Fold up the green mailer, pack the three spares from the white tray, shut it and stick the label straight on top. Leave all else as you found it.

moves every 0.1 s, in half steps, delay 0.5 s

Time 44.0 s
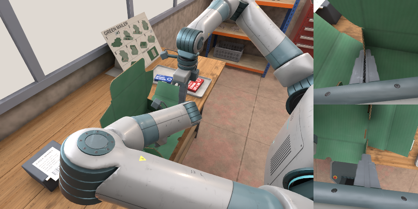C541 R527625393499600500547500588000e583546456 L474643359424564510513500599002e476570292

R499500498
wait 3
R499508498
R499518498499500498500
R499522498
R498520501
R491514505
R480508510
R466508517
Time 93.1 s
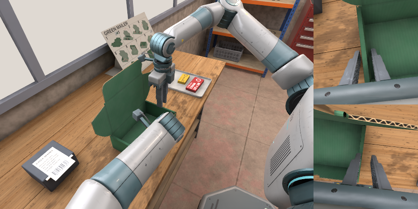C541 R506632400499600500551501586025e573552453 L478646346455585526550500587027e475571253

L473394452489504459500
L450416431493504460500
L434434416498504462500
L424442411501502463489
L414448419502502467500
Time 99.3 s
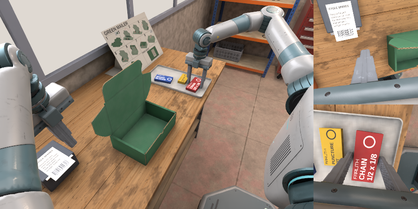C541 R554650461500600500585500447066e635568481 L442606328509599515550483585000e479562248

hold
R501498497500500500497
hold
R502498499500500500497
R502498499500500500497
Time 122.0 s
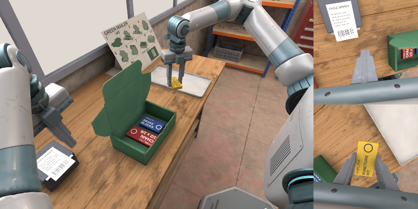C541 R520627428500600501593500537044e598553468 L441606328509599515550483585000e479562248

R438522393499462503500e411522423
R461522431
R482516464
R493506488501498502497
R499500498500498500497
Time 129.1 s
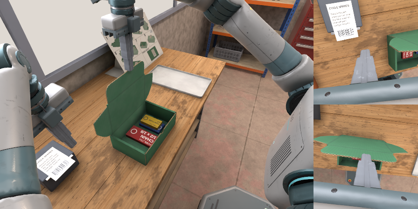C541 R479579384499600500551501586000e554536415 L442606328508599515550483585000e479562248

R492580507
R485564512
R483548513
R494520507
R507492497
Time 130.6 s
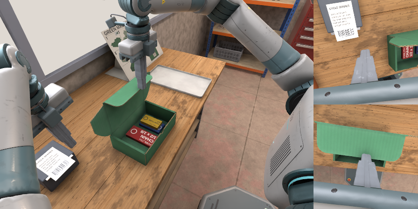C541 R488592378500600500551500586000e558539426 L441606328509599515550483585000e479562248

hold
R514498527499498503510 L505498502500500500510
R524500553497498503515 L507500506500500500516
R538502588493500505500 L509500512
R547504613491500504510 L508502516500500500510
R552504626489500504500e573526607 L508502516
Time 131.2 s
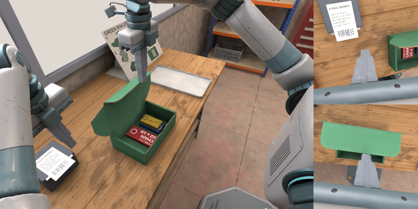C541 R489586378500600500551500586000e560535423 L441606328509599515550483585000e479562248

R552506630489498504513e578530603 L508502516500500500510
R548512632489498506500 L509502514
R542522632491500505515 L509502514501500502510
R531536632491500505500 L510502515
R520550627491500505507 L508502516500500500510e499496513
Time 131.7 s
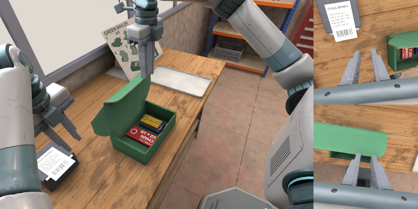C541 R494586389497600497550504586025e567537435 L442607329509599515550483585026e479562249

R504572607491500505500 L508502516
R493588584493500505500e520564546 L508502514500500500504
R486588548e502554529 L508502510
R484572521e492540514 L507502506
R489544504e489524504
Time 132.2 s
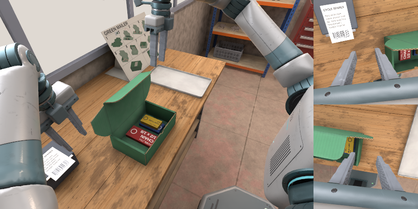C541 R502590415493599490550512586053e582544455 L443608332508599515550483585046e479562250

hold
R500508500500500500500
R502502499
hold
hold
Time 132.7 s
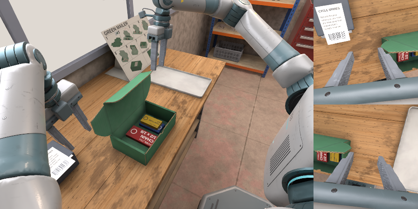C541 R501605431491598485549517585060e587556464 L444608335508599515550483585060e478561252

hold
hold
hold
R501498497 L503498497
hold
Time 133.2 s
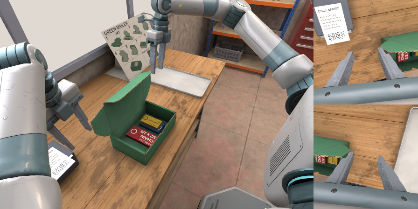C541 R500608431491598485549517585060e587557464 L444608335508599515550483585060e478561252

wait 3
R499498492 L506496511
R494498485 L509496518
R491498482 L511498524
R494498483500502500500 L512498519
R506498481 L521498509
R519498471 L534498500
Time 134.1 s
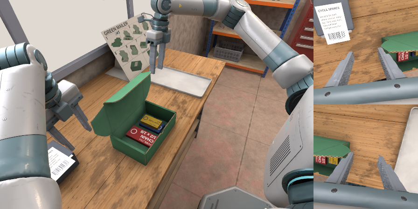C541 R500608431491598485549517585060e586557464 L444609335508599515550483585060e478561252

R533500451 L559498497
R540500431 L580498502501500497500e506496476
R533500413 L592500516e506490487
R518502407 L589502532
R498504422 L568504543
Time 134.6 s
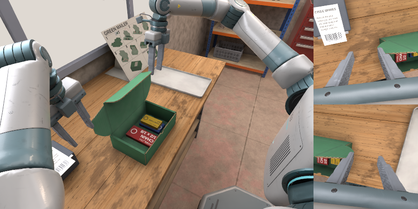C541 R499608428491599485550517585058e585557463 L446608338508599514550483585058e478561254

R484502442e467490474 L544502543
R495500481e488494490 L514500514
R515500522 L490498478
R527498560 L461498448
R523498583 L441496441
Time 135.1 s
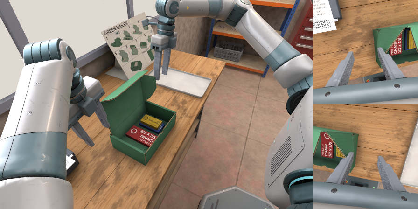C541 R505608416491599486550517585059e586554463 L460608338508599515549483585060e480559250

R499492586496508500500 L426492462501492497500
R467486577493518498500 L418486493504482494500e494502524
R435478555487532499500 L422480532507468489500
R414472528485542499500e449496468 L434474562508458486500
R414476488487546499500 L467476583504454488500
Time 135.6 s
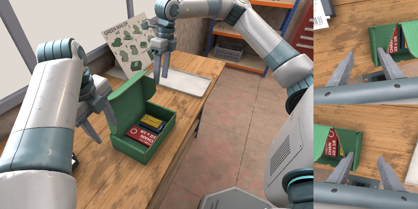C541 R505609414491599485550517585060e586554463 L462608339509599515549483585060e480559250

R424482452490546495500 L504482590502454489500
R440488422492540497500 L539488590499460492500
R456494407494532496500 L562492584497468493500e504480554
R474496397497522497500 L578494575499478496500
R486498396 L587496565
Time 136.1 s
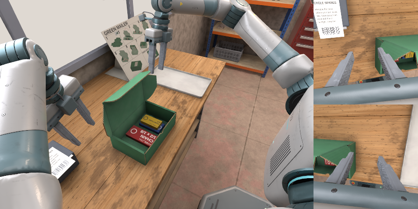C541 R498606427490597480561522576060e585556463 L446606339512597519536478591060e478560254

R492498411 L576498553
R495498431e476488471 L558498540
R505500451 L546502521
R520506462 L543506501
R540514465 L551514483
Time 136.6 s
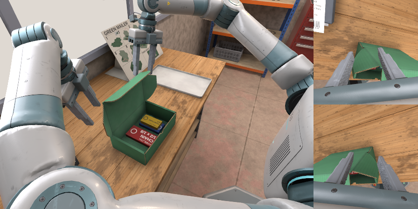C541 R485604411487597478580523555060e573552453 L454603358513597522508477597060e479556267

R557522463 L560522471e499506458
R563532463 L564532465e499510453
R565542462 L564542465e499514451
R561550464 L562552466e497520458
R556556468 L557556470
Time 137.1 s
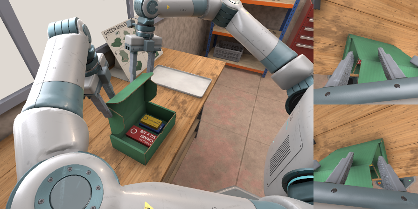C541 R485604400487597478581523554060e571550449 L464604364512597522507477597060e479555269

R546556474 L546556474
R533552481500498500500 L533546481
R521534488502494499500 L510522486497504499500
R511518494504490499500 L491490488497510503500
R504506499509484495500 L483458496492522514500
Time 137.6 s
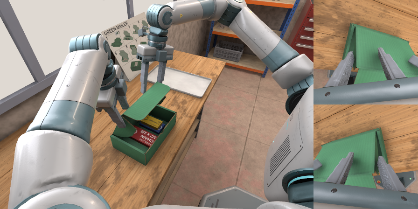C541 R496611393487597478581523554060e576550454 L475611357512597522508477597060e479556259

R498502501514476492500 L493434498489534528500
R494498502517470494500 L525424493487540539500e525430527
R495496504519468493500 L559424482492540548497e534422506
R495496504519468495500 L586444474496536553500e539424490
R495494504521468494500 L601472472502530555495
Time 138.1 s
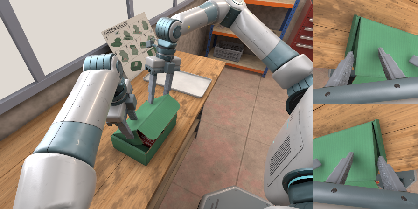C541 R502619390487597478580524556061e578553457 L480618353513597521509477597061e479559254

R495494504521468494500 L602510476504524554500
R495494504519468493500 L596538483506520549478
R495496504515472494500e473490468 L569556491506512534500
R497496503513478495500 L540560500505508518500
L518544502
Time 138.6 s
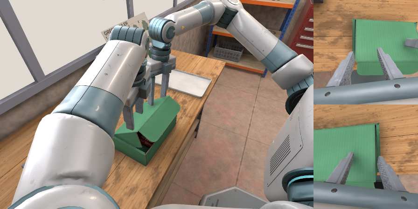C541 R501619390494599487569514571060e572552452 L486605351491598515537489592057e484547257

hold
L505508502500500500500
hold
L504500500
hold
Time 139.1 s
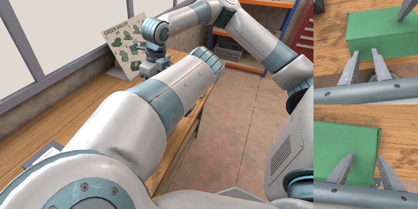C541 R500618391500600498552501585060e566549444 L502613348464591521550500587030e487540261

L502500499
R506502498 L502508495500502500500
R507506497 L502518493
R509506496 L493528498
R507506497 L483532506500502500500
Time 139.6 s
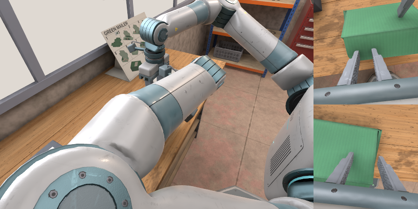C541 R499618391500600500551500586060e566549444 L503615349464591521550500586030e487540261

R507506497502500499500 L477536513
R509508496 L476538516
R511514496503500497500 L483538511e486524514
R513518495505500496500 L491538505e490520514
R514522492505500496500 L502538499
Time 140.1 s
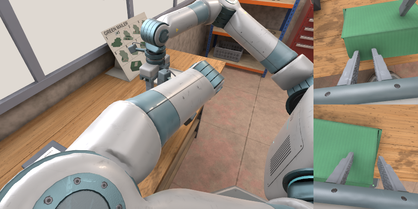C541 R500618390500600500551500586060e566549444 L502618348464591522551500586030e486542261

R514524492505500496500 L507536497
R512524493505500496500 L511528496
R511524494505500496500 L514516492500500500500
R511528496507500495500 L523498481492500490500
R509534496507498497500 L526480467485500478500
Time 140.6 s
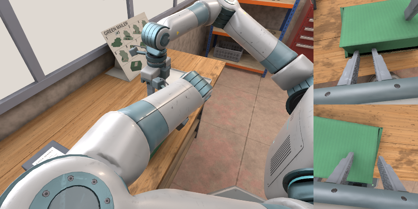C541 R501621390501600502552498586060e565549444 L498626350464591522552500586030e483547263

R509538496506498498500 L514468446482500470500
R507540497 L498464432482500468500
R506536498 L492472445487500477500
R504530499 L494484468
R503522501
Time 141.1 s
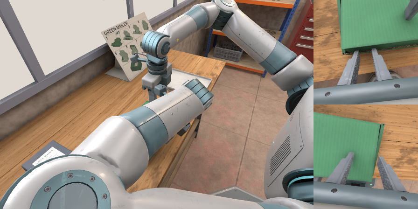C541 R503626388503600505552494585060e563550442 L501630348467592520552500586030e482549264

R503512501
R501498502499500498500e496498495
R500480504499500498500
R492450518496500501500
R484424532493500505474
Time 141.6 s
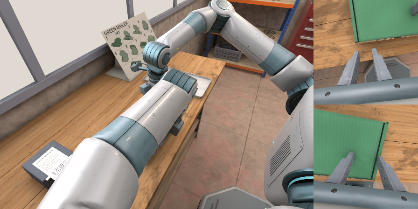C541 R504632388504600507551492585059e561553442 L501625338482598511552500586030e483550253

R480420544489500506500
R482436548489500506500
R486460537
hold
hold
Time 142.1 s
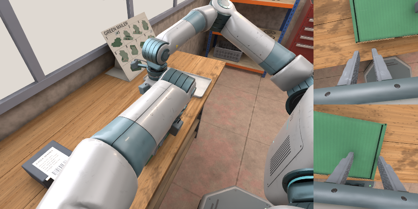C541 R502627390503600505551494586043e564551443 L500625338482598511552500586030e483550252

hold
hold
hold
B499500500
B491500503
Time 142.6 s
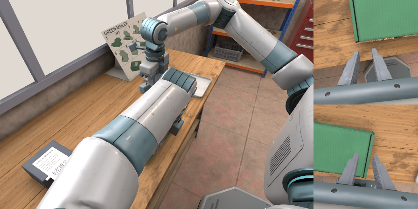C541 R499619396500600500551500586034e568551447 L501625338482598511552500586030e483550252

B476501507
B461501512
B451501515
B448501517
B452501515
B463501512
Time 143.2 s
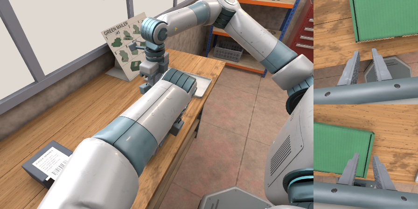C541 R500619396500600500551500586034e568550446 L501625338482598510551500586030e484550251

R494504507 B480500507
hold
hold
hold
hold
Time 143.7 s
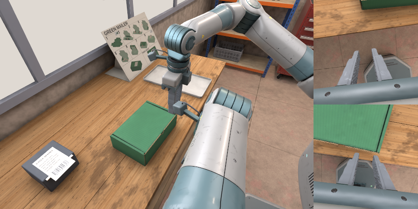C541 R519618376500600501546500589034e583550431 L524624318481598510547500588030e510550231

hold
hold
hold
hold
hold
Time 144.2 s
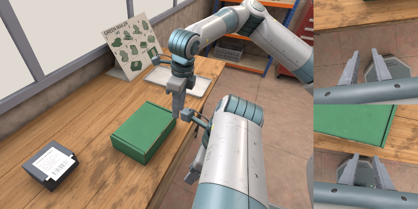C541 R521620374501600500545500589034e586551428 L526626315482598509546500589030e515550228

hold
hold
R497498508 L474496504500486496500
R490498514500502500500 L439496508499472492500
R481500524 L396494514499454487500
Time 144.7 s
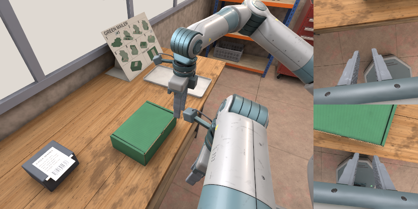C541 R522619373500600500545500589034e586550428 L527625315481598509546500589030e515550228

R476500528500504500500 L370494517501442485500
R474498533 L353492518504436483500e485524516
R472496534 L344492517510434488500e486524514
R472496534500502500500 L340492512522434496500e490528495
R472498534500504500500 L338496508534434506500e494534472
